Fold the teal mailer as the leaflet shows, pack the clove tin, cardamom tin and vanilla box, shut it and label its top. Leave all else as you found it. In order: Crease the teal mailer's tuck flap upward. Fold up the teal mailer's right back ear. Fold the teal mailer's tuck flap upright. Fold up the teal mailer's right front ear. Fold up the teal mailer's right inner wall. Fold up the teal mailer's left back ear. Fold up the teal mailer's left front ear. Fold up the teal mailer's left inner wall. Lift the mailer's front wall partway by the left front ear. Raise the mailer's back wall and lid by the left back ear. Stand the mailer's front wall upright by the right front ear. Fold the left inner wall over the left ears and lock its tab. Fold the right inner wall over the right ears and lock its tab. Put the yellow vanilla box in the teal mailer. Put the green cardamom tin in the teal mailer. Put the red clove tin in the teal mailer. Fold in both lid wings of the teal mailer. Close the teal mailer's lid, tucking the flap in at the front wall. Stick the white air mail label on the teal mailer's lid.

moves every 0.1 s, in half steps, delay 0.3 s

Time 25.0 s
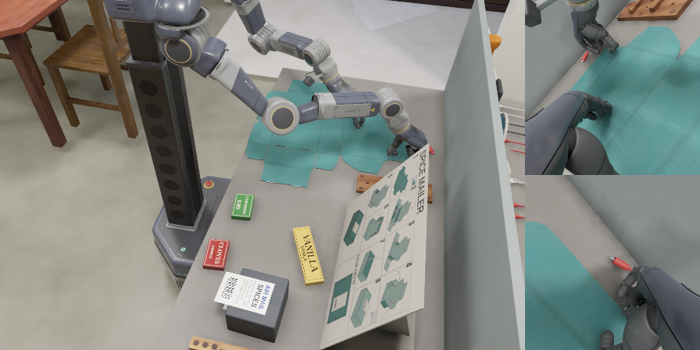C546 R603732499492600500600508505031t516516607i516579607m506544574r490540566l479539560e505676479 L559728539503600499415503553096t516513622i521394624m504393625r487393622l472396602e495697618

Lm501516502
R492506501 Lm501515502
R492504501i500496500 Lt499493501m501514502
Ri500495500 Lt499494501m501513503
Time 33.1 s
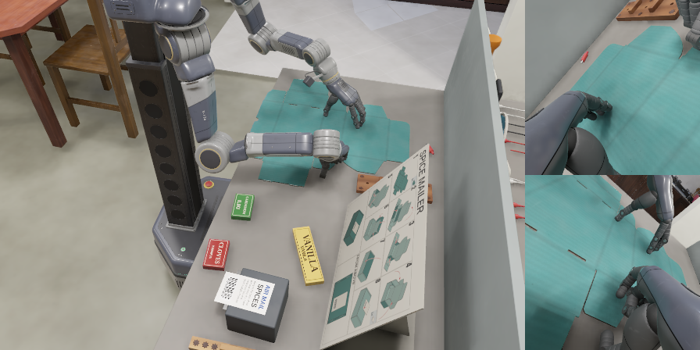C546 R542732487502600505534495594030t516516607i516577607m506544574r490540566l479539560e463699469 L559728539503600499415503553096t515512622i521394624m504391625r487393622l472396602e495697618

R500496500
R500474500 Lm500514503
R503444501 Lm500515503
R505416502500502500500i500500499 Lt504495501
R511404502499506503500e532478466
R527410504499516503500i500499499e540472465 Lm500516503
R544428509499526503500
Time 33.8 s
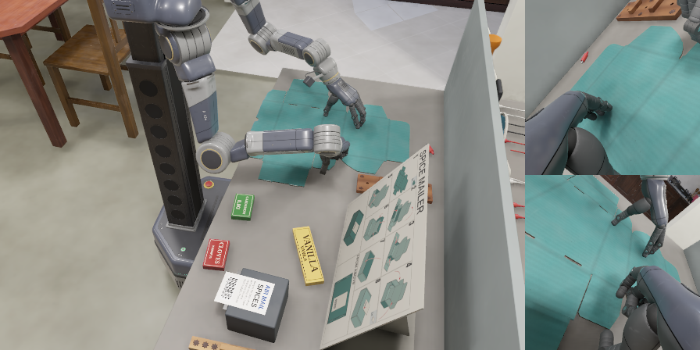C546 R542726487502600505534495594030t516516607i516578608m506544574r490540566l479539560e464699468 L559728539503600499415503553096t515512622i521394624m504392625r487393622l472396602e495697618

R556458512500532504500t499500500
R563484514498534505500
R565498511497536503500 Lm501517503
R565502511496538501500
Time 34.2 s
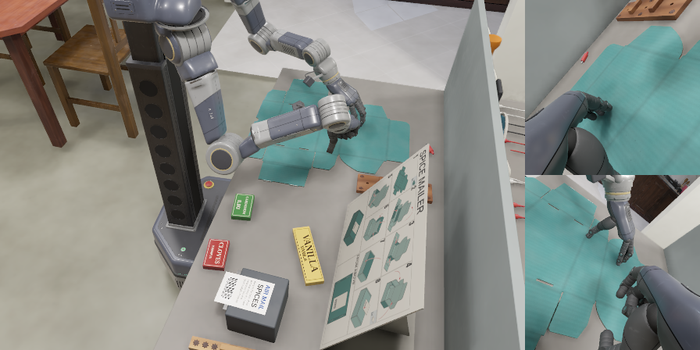C546 R548707488501600504545496589030t516516607i516578607m506544574r490540566l479539560e472693461 L559728539503600499415503553096t515512622i521394624m504392625r487393622l472396602e495697618

R563504512497538503500
R563508512497536503500 Lm500517502
R565510511496536501500 Lm500518502
R565510511496536501500
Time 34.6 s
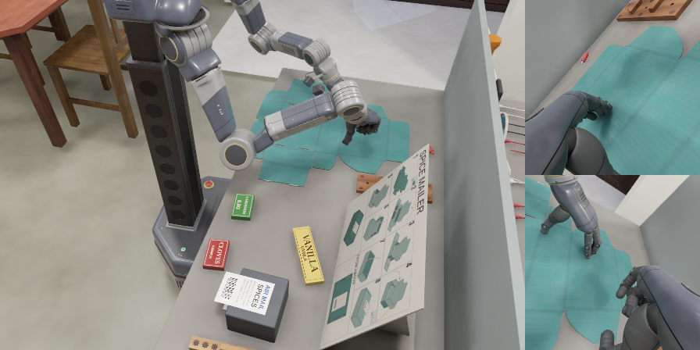C546 R562705491498600502568500573030t516516607i516578607m506544574r490540566l479539560e481690462 L559728539503600499415503553096t515513622i521394624m504392625r487393622l472396602e495697618

R563508512497536503500
R563510512497536503500
R562512510496536501500 Lm500518502
R562514510496536501500
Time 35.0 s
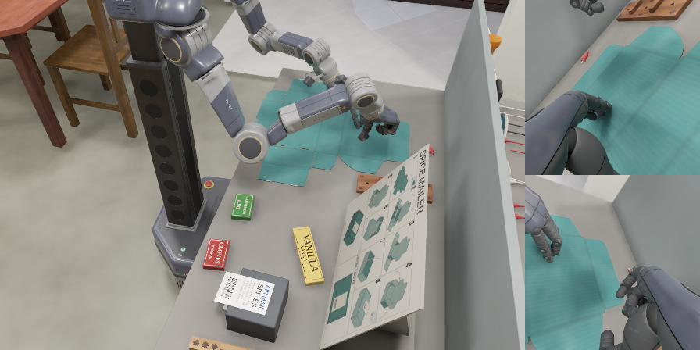C546 R576706493496600500585503552030t516516607i516578607m506544574r490540566l479539560e489686464 L560728539503600499415503553096t515513622i521394624m504393625r487393622l472396602e495697618

R565516511497538503500 Lm500519502
R562524510497536503500
R553546509496530501500 Lm500519503
R539570506498522501500
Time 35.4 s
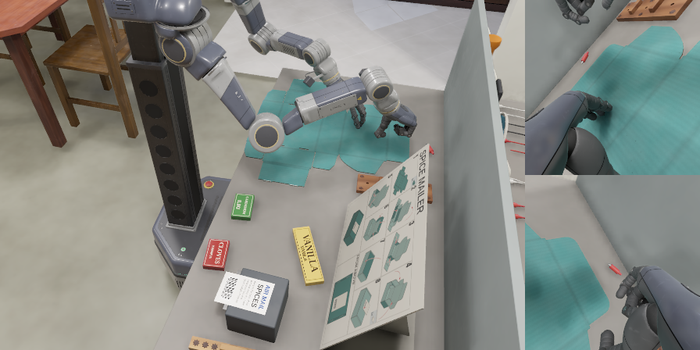C546 R590709496493600500596507527030t516516607i516578607m506544574r490540566l479539560e498680469 L560728539503600499415503553096t515513622i521394624m504393625r487393622l472396602e495697618

R518592502498512501500
R502594499e495510510 Lm500520502
R496564500
R497528497
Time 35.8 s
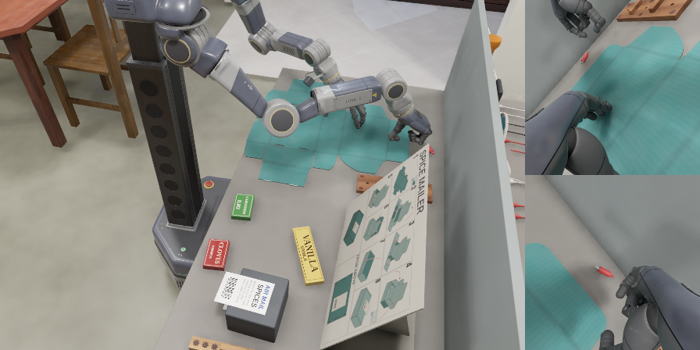C546 R602721498490600500599510503030t516516607i516578607m506544574r490540566l479539560e506675478 L560728539503600499415503553096t515513622i521394624m504393625r487393622l472396602e494697618

hold
hold
Lm500519503
Ri500501501
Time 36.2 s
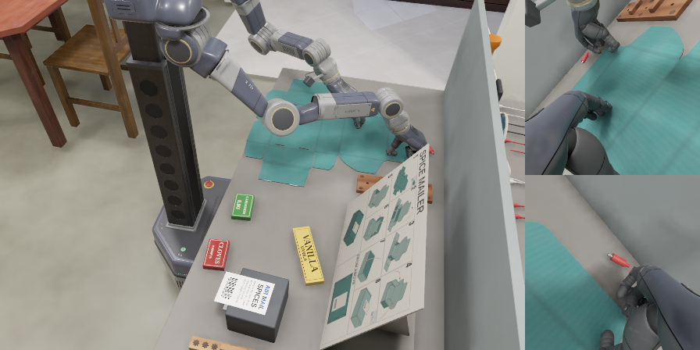C546 R602732498491600500600509502030t516516607i516577607m506544574r490540566l479539560e505676478 L560728539503600499415503553096t515513622i521394624m504393625r487393622l472396602e495697618

Lm500517503
Lm500516502
Lm500516502
Lm500515502
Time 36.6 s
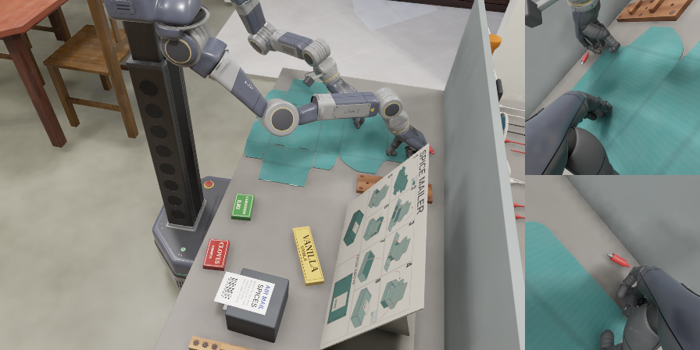C546 R602732498491600500600509502030t516516607i516577607m506544574r490540566l479539560e505677478 L559728539503600499415504553096t515513622i521394624m504396625r487393622l472396602e494697618

Ri499501502
Lm500514502
hold
Lm500513502
R496506500
R486508503 Lm500512503
R476508505
R476508505
R482508503 Lm500511502
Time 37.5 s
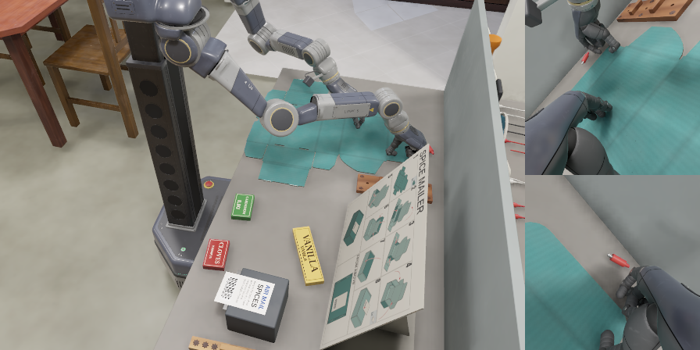C546 R602731498491600500600509502030t516516607i516578608m506544574r490540566l479539560e505677478 L559728539503600498415504553096t515513622i521394624m504396625r487393622l472396602e494697618

R488508502i500499500
R490508502i500497499
Ri501495499 Lm500510502
R492506501i501494499
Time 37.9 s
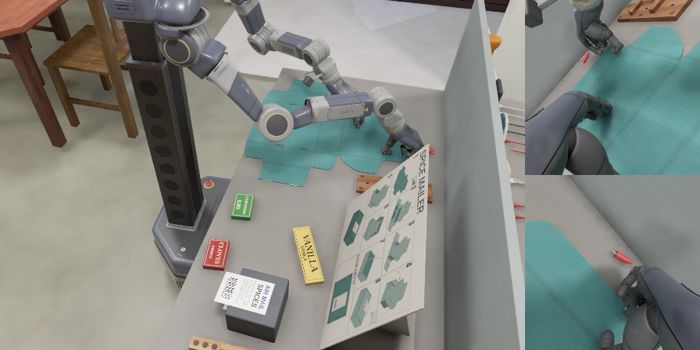C546 R598731499492600500600508502032t516516607i515582609m506544574r490540566l479539560e502680477 L559727539504600498415504553096t515512622i521394624m504396626r487393622l472396602e494697618

R492502501i501493499 Lm500509502
Ri501492499
R494500502501498502500i501490499 Lm500508502
R494498502i501489498
R494498500i502488498
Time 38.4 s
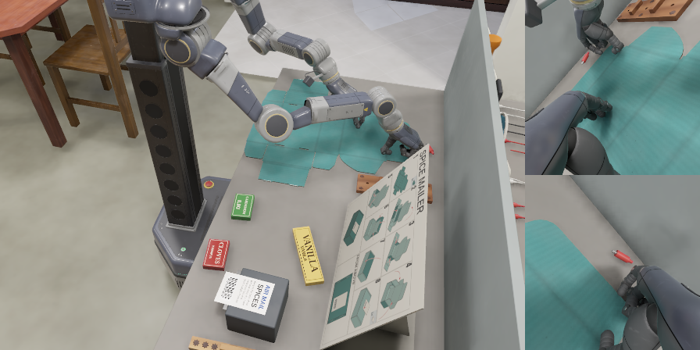C546 R598731499491600500600509502032t516516607i515583608m506544574r490540566l479539560e501680476 L559727539503600498415504553096t515513622i521394624m504396626r487393622l472396602e494697618

R492498501 Lm500507502
R493496503i502487497
R493498503 Lm499506502
R493498503i502486496
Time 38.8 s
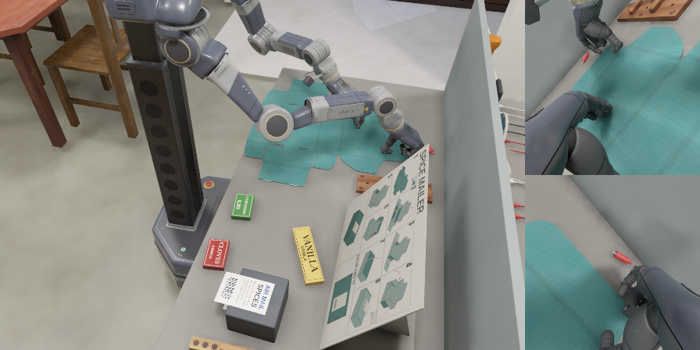C546 R598730499491600500600509502032t516516607i515582609m506544574r490540566l479539560e501680476 L559728539503600499415504553096t515513622i521394624m504396625r487393622l472396602e494697618

R491496504
R491496504i502486495 Lm499505502
R489498504i502485495
R487496505
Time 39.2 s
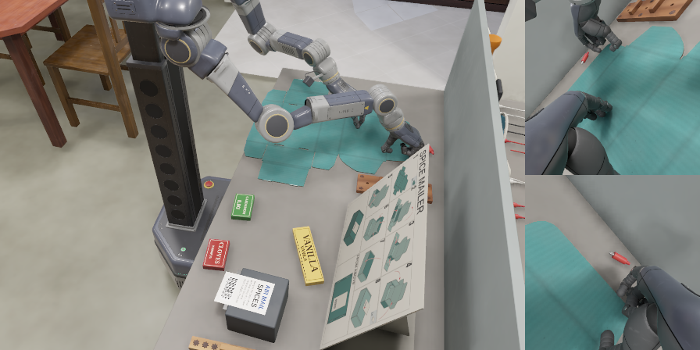C546 R598729499491600500600509502032t516516607i515581609m506544574r490540566l479539560e501680476 L559728539503600499415504553096t515513622i521394624m504395625r487393622l472396602e494697618

R488492507i503485495 Lm499504502
R486490508
R482488509i503484495 Lm499503502
R478484509i503484494
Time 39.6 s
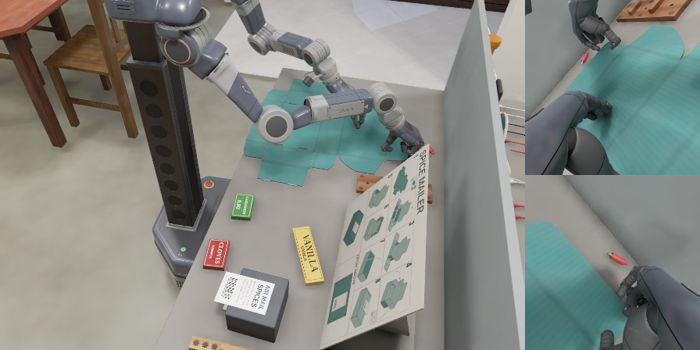C546 R598727498491600500600509502031t516516607i515580608m506544574r490540566l479539560e501680475 L559728539503600499415504553096t515513622i521394624m504396625r487393622l472396602e494697618

R472482511 Lm498502502
R465480514
R456480515499498509500i502485496 Lm498501502
R448482516500498522500i502488498
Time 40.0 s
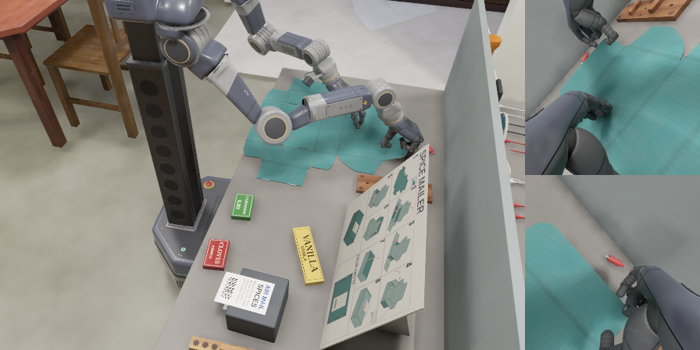C546 R596723499492600500600508502031t516516607i516580607m506544574r490540566l479539560e500681475 L559728539503600499415504553096t515513622i521394624m505396625r487393622l472396602e494697618

R443488518500498532500i501494501
R448492514499498535500i498509504
R447508512500498532500i498512505 Lm499501502
R449524513501500519500i498511503
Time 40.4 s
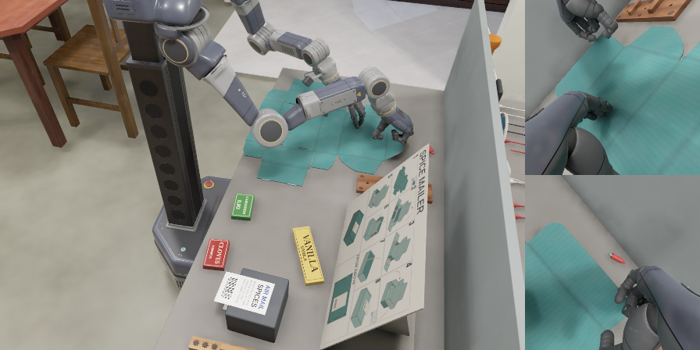C546 R588718501485599500599515502023t516516607i518565602m506544574r490540566l479539560e498682474 L559727539503600499416503553096t514512622i521394624m504395625r487393622l472396602e494697618

R455536511500500506500
R468542506
R481540505
R490532502
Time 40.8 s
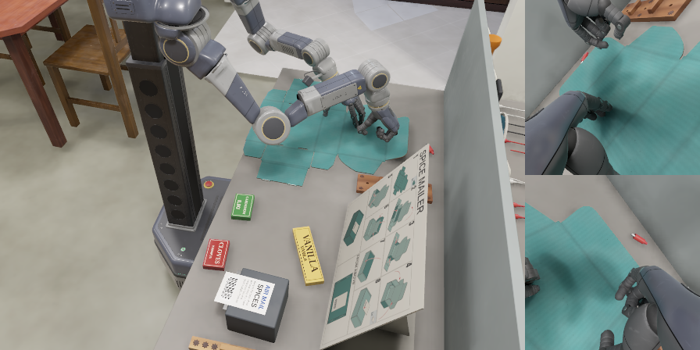C546 R575719504466594500594534502029t516516607i516575607m506544574r490540566l479539560e499682475 L559727539503600499416504553096t515512622i521394624m504395626r487393622l472396602e494697618

R496516500 Lm498500501
R504490499
R514464497e520480492
R534446493
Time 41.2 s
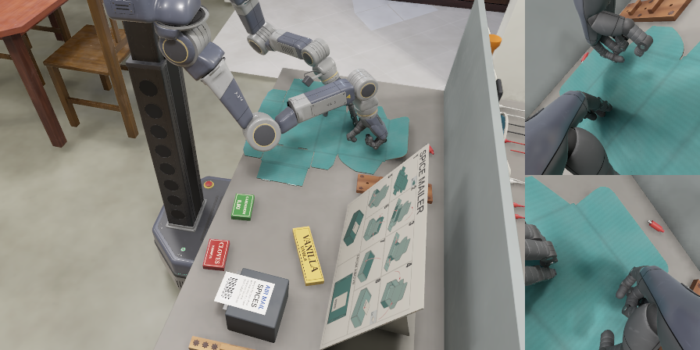C546 R570727505466594499594534502030t516516607i516577607m506544574r490540566l479539560e493687475 L559727539503600498415504553096t515512622i521394624m504395626r487393622l472396602e494697618

R552440486499500498500 Lm498499501
R563442484500500489500
R558450484500498483500
R527470481502492484500
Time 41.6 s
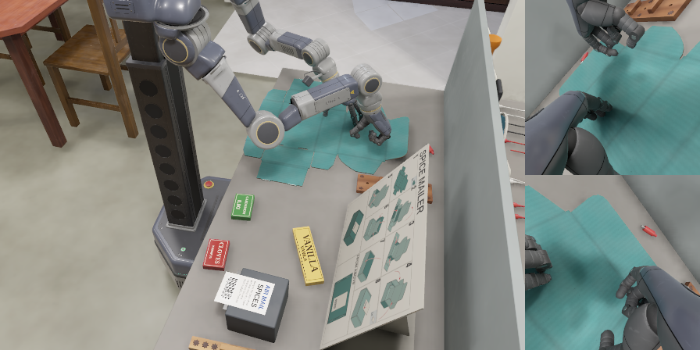C546 R573720505466594499594534502030t516516607i516577607m506544574r490540566l479539560e497683474 L559727539503600499416503553096t514511622i521394624m504394625r487393622l472396602e494697618

R493486477504484488500
R473492470504478488500 Lm498498501
R465490464505472485500
R462490463504470483500
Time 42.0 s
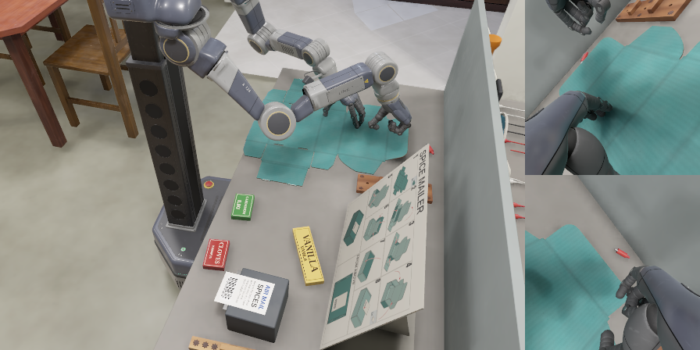C546 R584710501475597499597525505030t516516607i516577607m506544574r490540566l479539560e503677473 L559728539503600499416503553096t515512622i521394624m504394625r487393622l472396602e494697618

R462492463504470483500
R460496468504468488500
R459500473505468490500
R457506478505466490500 Lm498497501
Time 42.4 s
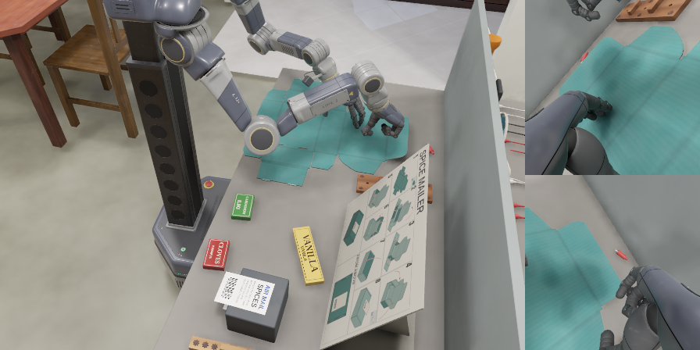C546 R577707494486599498596514525030t516516607i516577607m506544574r490540566l479539560e492684467 L559728539503600499416503553096t514511622i521394624m504394625r487393622l472396602e494697618

R457512483503466492500
R454518488502466495500e460516492
R454522492503466497500
R454526497503466497500
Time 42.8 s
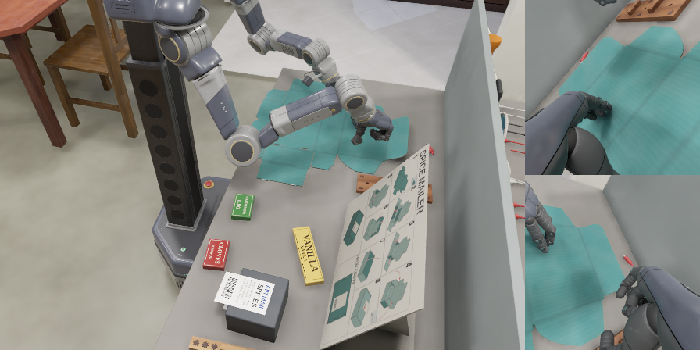C546 R568707488497600499587503549030t516516607i516577607m506544574r490540566l479539560e481690464 L559728539503600499416503553096t514511622i521394624m504394625r487393622l472396602e494697618

R453530501503466497500
R451532502504464499500
R451534502502464499500
R452538504502466499500 Lm498497501
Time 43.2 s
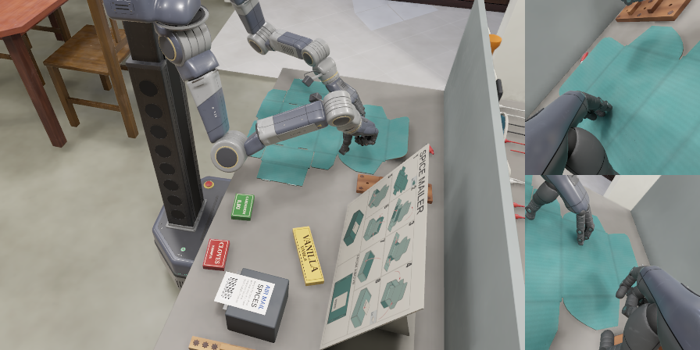C546 R558711486501600501572498569030t516516607i516577607m506544574r490540566l479539560e473694464 L559728539503600499416503553096t514511622i521394624m504394625r487393622l472396602e494697618

R455544505502468499500
R463562504500472500500
R474572504501480502500 Lm499496501
R489552504501490502500
